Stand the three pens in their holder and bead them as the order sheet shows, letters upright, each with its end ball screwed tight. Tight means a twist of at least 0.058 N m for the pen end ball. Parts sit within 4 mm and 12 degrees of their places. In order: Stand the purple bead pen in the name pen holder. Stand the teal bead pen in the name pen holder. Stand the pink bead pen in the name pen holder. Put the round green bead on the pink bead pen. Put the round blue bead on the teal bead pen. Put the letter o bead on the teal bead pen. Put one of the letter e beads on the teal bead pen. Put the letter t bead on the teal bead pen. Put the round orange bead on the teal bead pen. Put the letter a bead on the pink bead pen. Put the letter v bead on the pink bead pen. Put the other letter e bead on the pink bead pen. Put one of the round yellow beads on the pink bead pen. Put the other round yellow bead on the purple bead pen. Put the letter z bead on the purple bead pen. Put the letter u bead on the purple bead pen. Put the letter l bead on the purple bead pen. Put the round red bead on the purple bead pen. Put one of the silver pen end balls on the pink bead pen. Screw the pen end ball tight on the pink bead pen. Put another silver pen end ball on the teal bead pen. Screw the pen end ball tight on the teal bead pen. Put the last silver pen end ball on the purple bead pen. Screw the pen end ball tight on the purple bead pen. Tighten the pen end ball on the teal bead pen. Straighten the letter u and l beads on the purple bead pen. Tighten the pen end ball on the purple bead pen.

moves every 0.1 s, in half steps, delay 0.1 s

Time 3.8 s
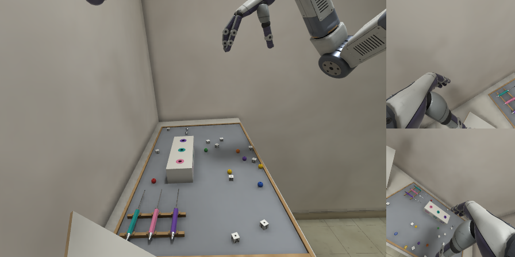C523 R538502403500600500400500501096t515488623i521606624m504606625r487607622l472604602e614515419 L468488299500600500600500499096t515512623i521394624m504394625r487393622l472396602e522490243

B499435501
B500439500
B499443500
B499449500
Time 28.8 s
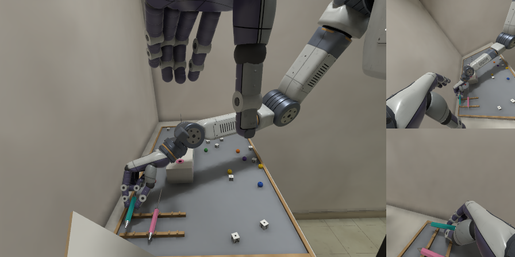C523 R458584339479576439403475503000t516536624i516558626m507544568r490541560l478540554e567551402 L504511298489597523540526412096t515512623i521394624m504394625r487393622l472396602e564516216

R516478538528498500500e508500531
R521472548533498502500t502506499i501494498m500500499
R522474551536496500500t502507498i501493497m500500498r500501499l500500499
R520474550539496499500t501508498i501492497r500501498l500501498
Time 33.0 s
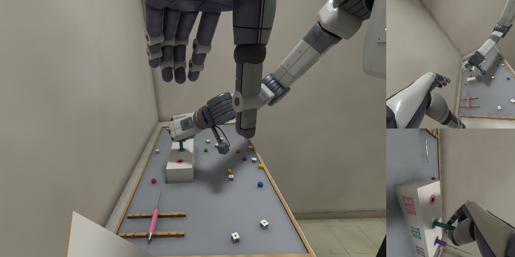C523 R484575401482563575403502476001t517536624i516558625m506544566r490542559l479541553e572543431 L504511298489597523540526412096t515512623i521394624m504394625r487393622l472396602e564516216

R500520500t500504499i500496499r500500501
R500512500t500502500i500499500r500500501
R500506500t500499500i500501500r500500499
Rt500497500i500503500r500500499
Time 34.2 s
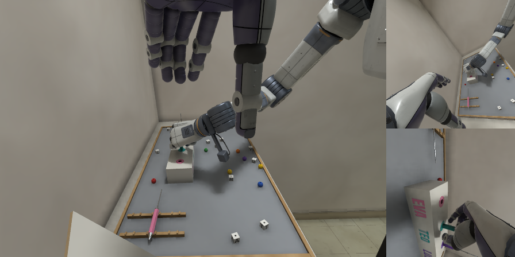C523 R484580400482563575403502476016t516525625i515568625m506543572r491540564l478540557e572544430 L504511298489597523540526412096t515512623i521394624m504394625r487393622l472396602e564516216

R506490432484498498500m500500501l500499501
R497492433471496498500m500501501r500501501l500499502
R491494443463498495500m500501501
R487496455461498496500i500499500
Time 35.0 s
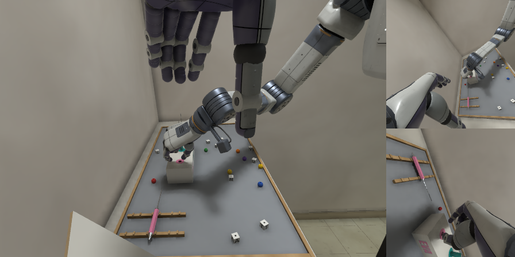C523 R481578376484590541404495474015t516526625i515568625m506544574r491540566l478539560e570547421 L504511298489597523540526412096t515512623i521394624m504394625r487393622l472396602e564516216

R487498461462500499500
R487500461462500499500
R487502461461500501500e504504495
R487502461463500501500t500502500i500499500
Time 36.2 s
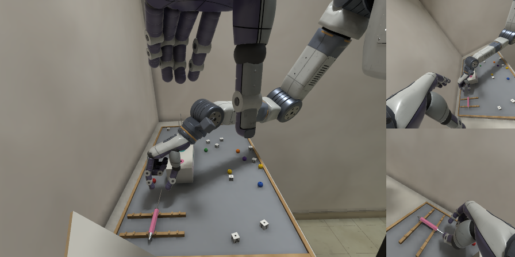C523 R472581347483590460403477491013t515527625i515567625m506544574r491540566l478539560e575553412 L504511298489597523540526412096t515512623i521394624m504394625r487393622l472396602e564516216

R490522464466506500500
R490522469468506501500
R494514483478504501500
R498504495
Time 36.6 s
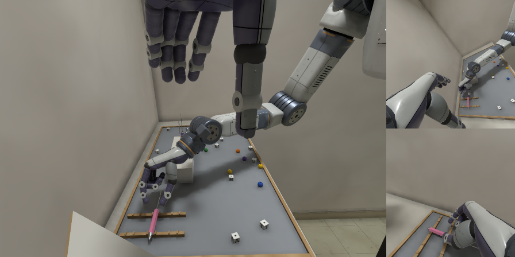C523 R470585340481578440403476500013t515527625i515567625m506544574r491540566l478539560e576554408 L504511298489597523540526412096t515512623i521394624m504394625r487393622l472396602e564516216

hold
hold
hold
R503520499500502500500
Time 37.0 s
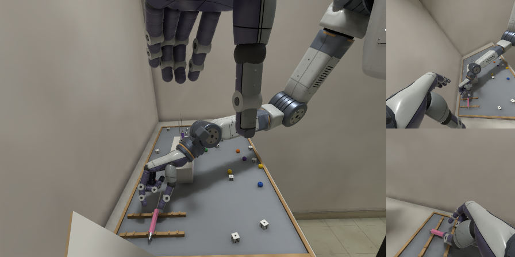C523 R470585339480577439403476501013t515527625i515567625m506544574r491540566l478539560e576554408 L504511298489597523540526412096t515512623i521394624m504394625r487393622l472396602e564516216

R503540497
R501540496499502502500
R501528498t500506500i500495500
R503518499
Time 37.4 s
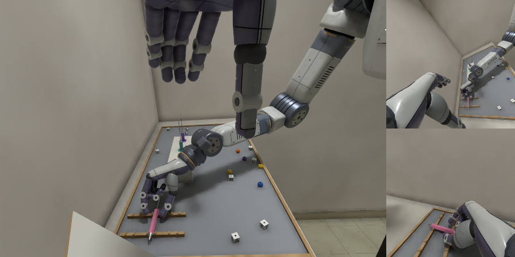C523 R470593339479576439403475502012t515528625i515566626m506544574r491540566l478539560e577555406 L504511298489597523540526412096t515512623i521394624m504394625r487393622l472396602e564516216

R500510500t500506500i500495500
Rt500505500i500495500
Rt499505500i500495500
Rt499505500i501494500
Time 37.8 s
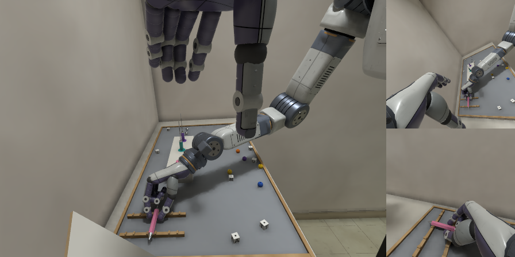C523 R470594339479576439403475502002t516535625i516560626m506544574r491540566l478539560e576555406 L504511298489597523540526412096t515512623i521394624m504394625r487393622l472396602e564516216

Ri500499500
Rt500506498i501495498l501500499
Rt500510496i501491496m500500497r499500498l501500498
R500492500t500512495i502487495r500500497l501500497
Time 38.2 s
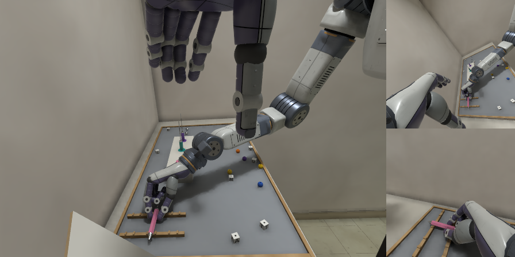C523 R470594339479576439403475502000t516536625i516558625m506544574r490540565l479539559e576555406 L504511298489597523540526412096t515512623i521394624m504394625r487393622l472396602e564516216

R500476500t499508497i501492498m500500497
R500462500t499505499i501496499m500500497r500500497l500500497
R500452500i501495499m500500497r500500497
R499458502m500500497l500500498
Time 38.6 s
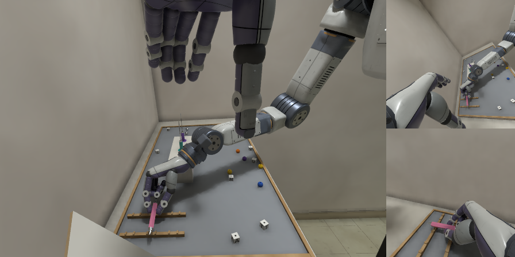C523 R470586339479576439403475502000t515536625i516558626m506544570r490540561l479540556e577555406 L504511298489597523540526412096t515512623i521394624m504394625r487393622l472396602e564516216

R500480500m500500497r500501498l500501498
hold
hold
hold
hold
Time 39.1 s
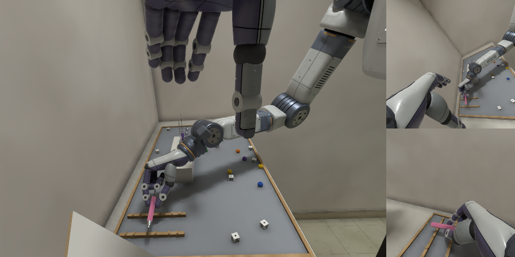C523 R470584339479576439403475502000t515536625i516558626m506544567r490541559l479541554e577555407 L504511298489597523540526412096t515512623i521394624m504394625r487393622l472396602e564516216

R504490512515498501500
R509482527530496500500
R511478534536496500500t501506498i501494498r499501500
R511478534536496500500
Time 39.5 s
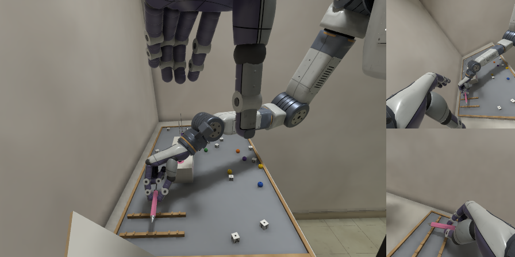C523 R472581344480586453403475496000t516536625i516558626m506544567r490541559l479541554e577555409 L504511298489597523540526412096t515512623i521394624m504394625r487393622l472396602e564516216

R511478534536496500500t501505498
R511478534538496501500t501506498i501493498
R512478532538496501500t501507498m500500499r500501499l500500499
R511478534536496500500t501506498e483486524
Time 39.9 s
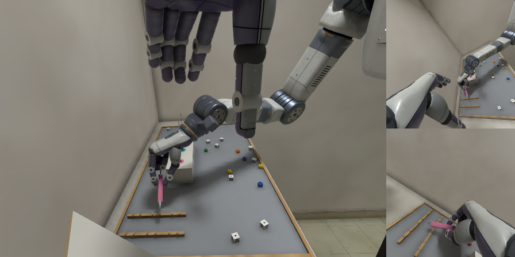C523 R474577352480595478404477487000t516536624i516558626m506544567r490542559l478541554e575553412 L504511298489597523540526412096t515512623i521394624m504394625r487393622l472396602e564516216

R511480534536498500500t501507498i501493497e482486521
R512482532538498501500t501508498i501491497m500500498r500500498l500501499
R512480530538498501500t500507498i501493498m500501498
R510480531536498500500t500508497i501492497
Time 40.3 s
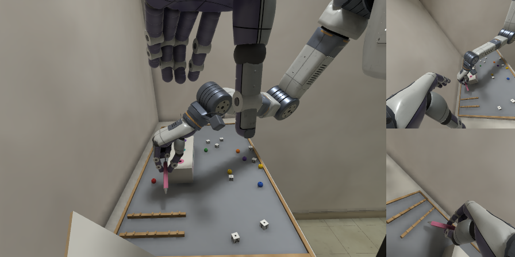C523 R477572361479598504404480479000t517537624i516558626m506544565r490542557l478541552e572550416 L504511298489597523540526412096t515512623i521394624m504394625r487393622l472396602e564516216

R512482532536498500500t500509497i501490497m500500499r500501499l501500499
R511482534538500501500t500510497i501489496m500500499r500501499
R512482532537500503500t500507498i501493498
R512482532537500503500t500508498i501492497
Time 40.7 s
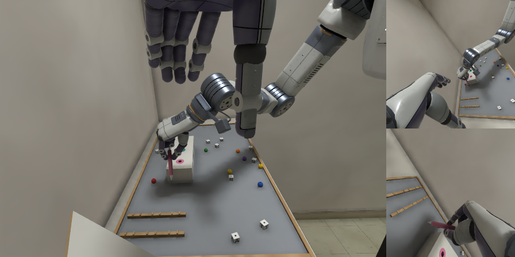C523 R479568369478593530405485474000t516537624i516558625m507545563r490543556l478541551e569548419 L504511298489597523540526412096t515512623i521394624m504394625r487393622l472396602e564516216

R511482534537500503500t500505499i501495499
R512484532537502503500m500499502r500499501l500500501
R512484532537502503500r500499502l500499502
R512486532535502502500i501494498
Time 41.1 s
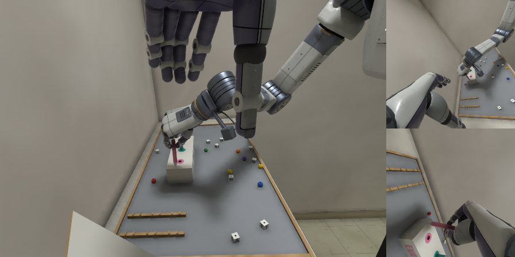C523 R482564377476580555405491471000t516536625i516559626m507544565r490542557l478541552e567546420 L504511298489597523540526412096t515512623i521394624m504394625r487393622l472396602e564516216

R510498529531502503500m500500501
R507510522525500503500m500500501r500500501e498494512
R504510512515500501500l501500501
Rm500500501
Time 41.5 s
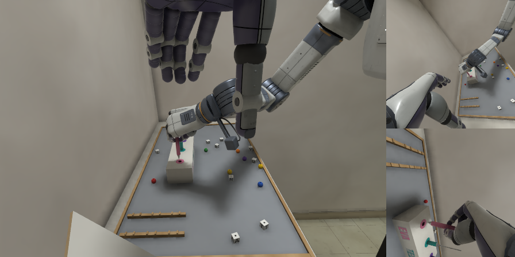C523 R484564382475568568405494470000t516536625i516558626m507544566r490542559l478540553e566545423 L504511298489597523540526412096t515512623i521394624m504394625r487393622l472396602e564516216

hold
hold
hold
R502512501505490498500
R503522499508482496500
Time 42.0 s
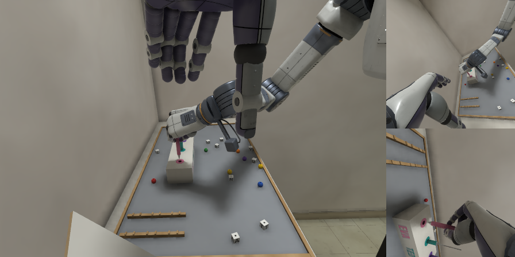C523 R483565382473568569405495468000t516536625i516558626m507544566r490542559l479540554e567545423 L504511298489597523540526412096t515512623i521394624m504394625r487393622l472396602e564516216

R502528501506486496500
R500528500503494499500
R500524500500498500500
R501518498
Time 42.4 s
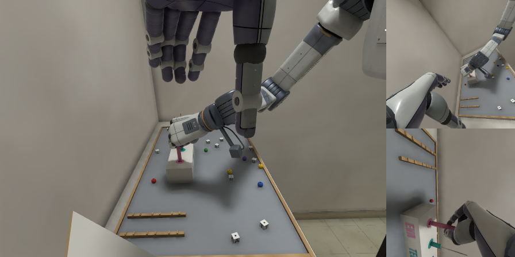C523 R484571382470566569408498462000t516536625i516558626m507544566r490542559l479540554e569545425 L504511298489597523540526412096t515512623i521394624m504394625r487393622l472396602e564516216

R500512500
R500510500
R500506500
hold
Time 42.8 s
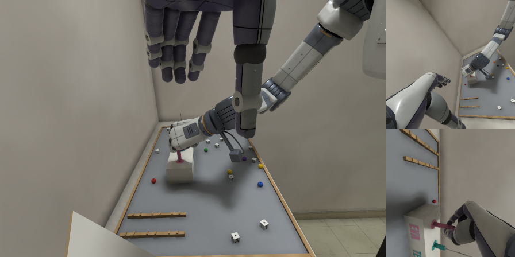C523 R484573382470566569408498461000t516536625i516558626m507544566r490542559l479540554e569546425 L504511298489597523540526412096t515512623i521394624m504394625r487393622l472396602e564516216

hold
R500516500
R500530500
R502530501
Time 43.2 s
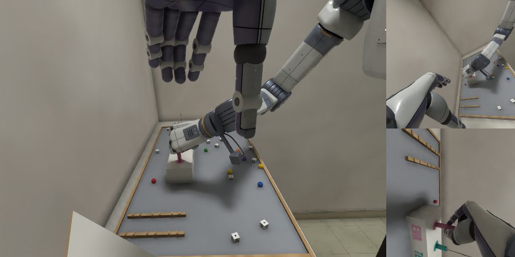C523 R484576382470566569408498462000t516536625i516558626m507544566r490542559l479540554e570546425 L504511298489597523540526412096t515512623i521394624m504394625r487393622l472396602e564516216

R500522500t500504499i500496499
R500514500t500501500i500499500
Rt500499500i500501500
R500502500t500497500i500503500
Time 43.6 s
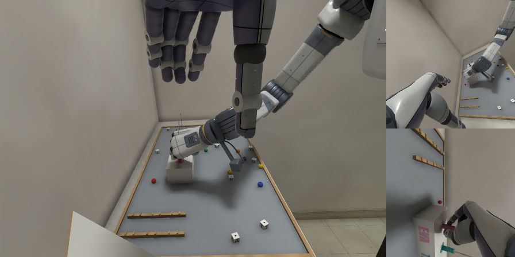C523 R484579382470566569408498462001t516535625i516559626m507544567r490542559l479540554e571547424 L504511298489597523540526412096t515512623i521394624m504394625r487393622l472396602e564516216

Rt500495500i500505500
Rt499490499i499510499m500499503r500499503l500500502
Ri499507500m500499505r500498503
Rt499495500i499504500m500500505r500498504
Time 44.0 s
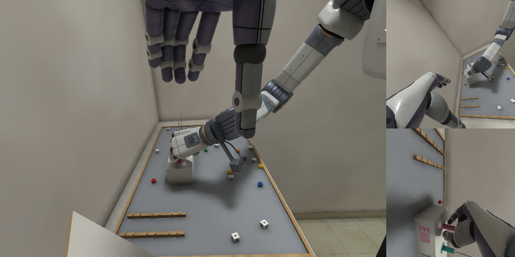C523 R484580382470566569408498461013t516527624i515568625m507543569r490541562l479540555e571547424 L504511298489597523540526412096t515512623i521394624m504394625r487393622l472396602e564516216

R501498496m500500504r500499503l500500502
R513494475
R528488459496500499500t500501500i500499500m500500502r500500502l500500502
R544480478486502493500e513504505
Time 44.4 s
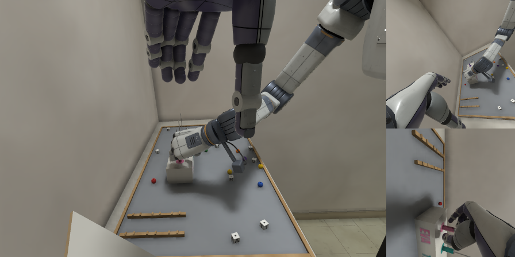C523 R487578378470567568408498461015t515525625i515568626m507543573r490540565l478540557e571548422 L504511298489597523540526412096t515512623i521394624m504394625r487393622l472396602e564516216

R553474511474506488500t500501500i500498500e527496538
R548482543467506486500t500501500r500500501l500499501
R537492561465506485500
R528502568466506488500
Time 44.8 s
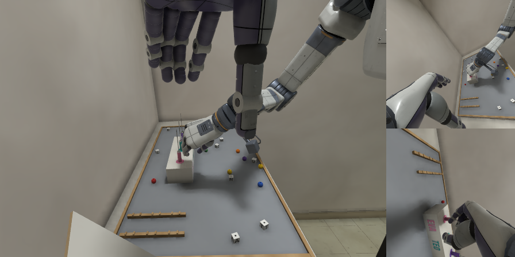C523 R497575384479583552406498466013t515527625i515567626m507543574r490540566l478540559e579546433 L504511298489597523540526412096t515512623i521394624m504394625r487393622l472396602e564516216

R520508567466506488500l501500501
R517512570466506488500
R514516571466506488500
R514520578466506488500
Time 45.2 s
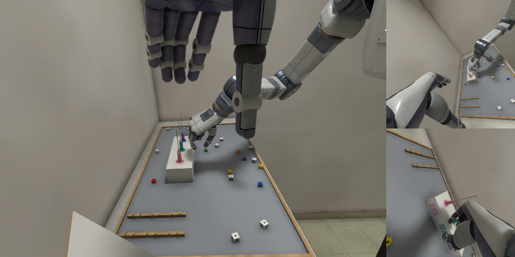C523 R501578398489595530405499470013t515527625i515567626m507543574r490540566l479540560e590538448 L504511298489597523540526412096t515512623i521394624m504394625r487393622l472396602e564516216

R512520577466506488500
R510522576464506489500
R510522576466506489500
R511520568469504491500
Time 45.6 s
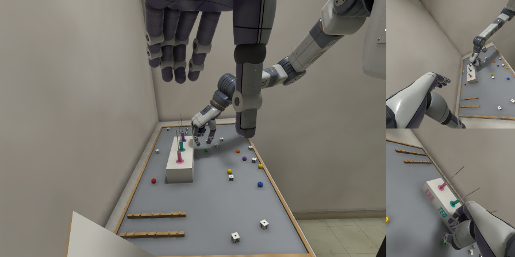C523 R504583414498600505403500474013t515527625i515567626m507543574r490540566l479540560e599526460 L504511298489597523540526412096t515512623i521394624m504394625r487393622l472396602e564516216

R508518558473504492500
R503510537482502496500
hold
hold
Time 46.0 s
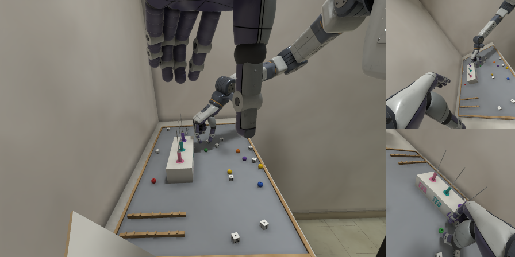C523 R505585421502600491403500476013t515527625i515567626m507543574r490540566l479540560e601519465 L504511298489597523540526412096t515512623i521394624m504394625r487393622l472396602e564516216

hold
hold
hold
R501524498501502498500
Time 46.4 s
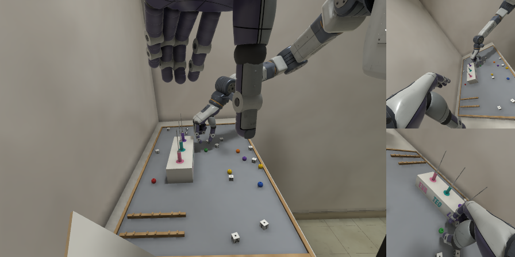C523 R506585421502600492403500476013t515527625i515567626m507543574r490540566l479540560e601519465 L504511298489597523540526412096t515512623i521394624m504394625r487393622l472396602e564516216

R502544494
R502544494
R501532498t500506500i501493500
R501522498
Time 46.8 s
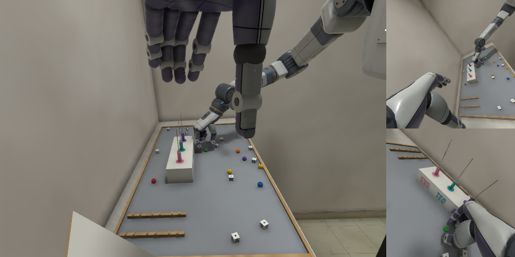C523 R506594420503600492403501476012t515528625i515565626m507543574r490540566l479540560e601524462 L504511298489597523540526412096t515512623i521394624m504394625r487393622l472396602e564516216

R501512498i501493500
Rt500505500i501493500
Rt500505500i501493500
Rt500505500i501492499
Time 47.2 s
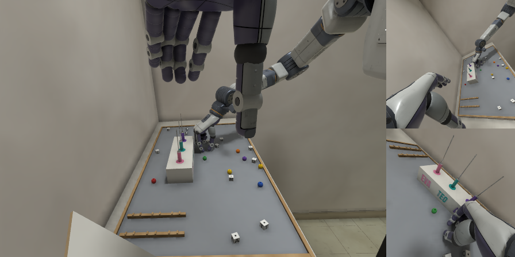C523 R505595420502600492403500476001t515535625i516559627m507543574r490540566l479540560e601525461 L504511298489597523540526412096t515512623i521394624m504394625r487393622l472396602e564516216

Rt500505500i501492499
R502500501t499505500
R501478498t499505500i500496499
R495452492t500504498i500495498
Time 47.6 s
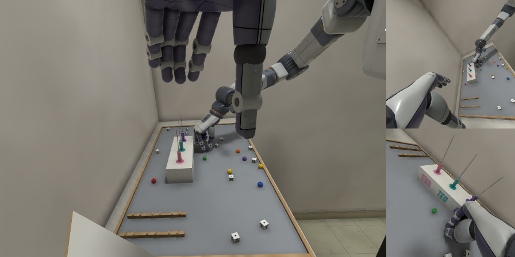C523 R506593420503600492403501476000t515540625i517552626m507543574r490540566l479540560e601524462 L504511298489597523540526412096t515512623i521394624m504394625r487393622l472396602e564516216

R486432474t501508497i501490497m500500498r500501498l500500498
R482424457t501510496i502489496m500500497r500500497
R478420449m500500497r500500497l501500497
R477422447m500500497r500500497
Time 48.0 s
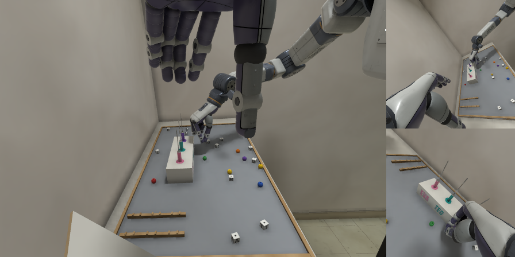C523 R502577412502600492403501477000t515540624i517550625m507543571r490540564l479540557e597523462 L504511298489597523540526412096t515512623i521394624m504394625r487393622l472396602e564516216

R477422447m500500497r500500497l501500498
R476424449498502499500t501506498i501494498m500500497r500500497l500500498
R473426447t501504499i501496499m500500497r500500497l500500498
R465428445500500500500m500501498r500501498l500501498
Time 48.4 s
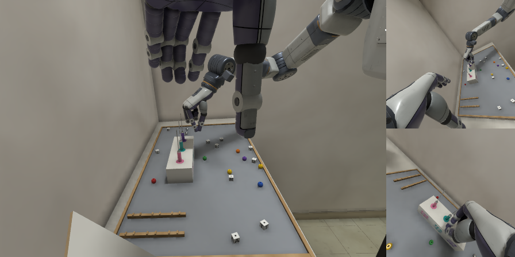C523 R497561400503600491403500478000t515540624i517551626m507543568r490540560l479540555e586526458 L504511298489597523540526412096t515512623i521394624m504394625r487393622l472396602e564516216

R455440443t501503499l500501499
R446450444m500500501r499501500
R444470454t500504498l500500501
R450488469i500497499
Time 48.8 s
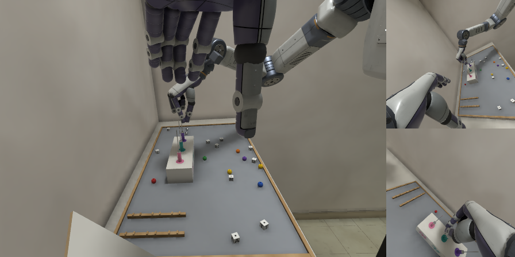C523 R486550389503600492403501477000t515539624i517550625m507544567r490541560l479541554e570529448 L504511298489597523540526412096t515512623i521394624m504394625r487393622l472396602e564516216

R472496483r500501501
R491498495
hold
Rt501504499
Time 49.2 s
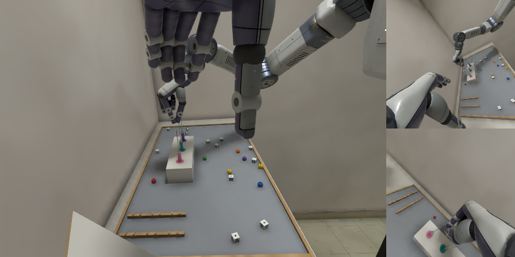C523 R482549387503600492403501477000t515539624i517550625m507544568r490541561l479541555e566529445 L504511298489597523540526412096t515512623i521394624m504394625r487393622l472396602e564516216

hold
hold
R521502508500514500500t500503499i500499500m500500501l501499501
R541506515500528500500t500500499i500503500m500500503r500500502l501499502
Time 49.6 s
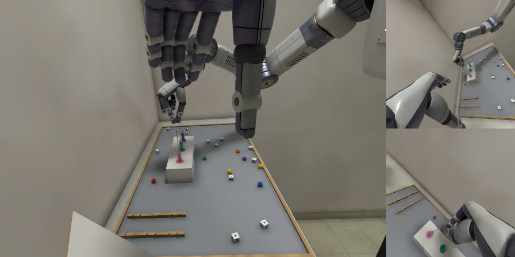C523 R484550387502600491402501481000t515539624i517550625m507544568r490541561l479540555e567529446 L504511298489597523540526412096t515512623i521394624m504394625r487393622l472396602e564516216

R548514520499534502500t500492500i499514502m499500506l500499504
R543524522500534500500t500494500i499510500r500500502l500499504
R537532522500534500500t500490500i498512500r500500502
R530538522500536500500t500495500i499505499m500500501r500500502
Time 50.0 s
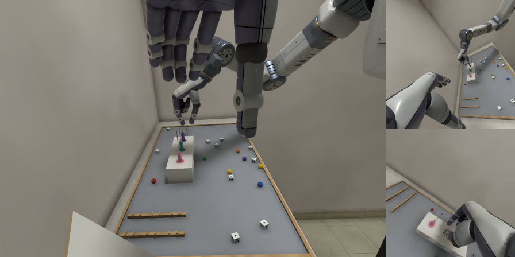C523 R493554392499600491400500506006t515532624i516561626m506544574r490541563l479539559e576533448 L504511298489597523540526412096t515512623i521394624m504394625r487393622l472396602e564516216

R526544522500536500500t500495500i499506500r500500502
R523546523500536500500t500497500e531516497
R521548523501534498500r500499501
R519552524501534498500r500499501
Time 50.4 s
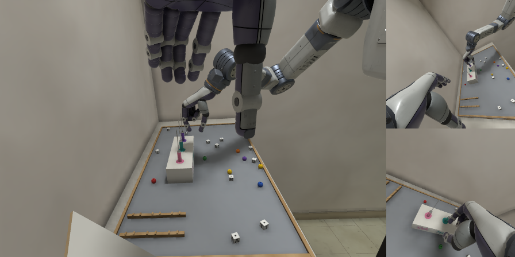C523 R498564397497600491406500533013t515527624i515567626m506544574r490541565l479539560e584537447 L504511298489597523540526412096t515512623i521394624m504394625r487393622l472396602e564516216

R517556523500536500500i500501500
R516556525502536501500
R516556525502536501500
R517554523500534500500
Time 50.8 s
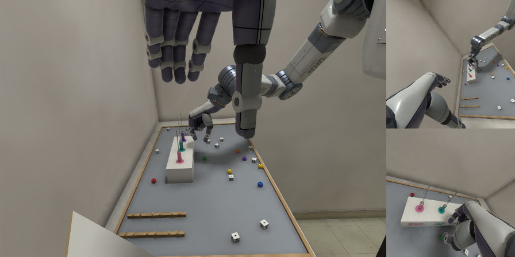C523 R502576402494600492418500557014t515527624i515567626m506544574r490540566l479539560e590542443 L504511298489597523540526412096t515512623i521394624m504394625r487393622l472396602e564516216

R515552523501534498500
R512544519503528499500
R507528511502516501500t501501501
R503510503500506500500
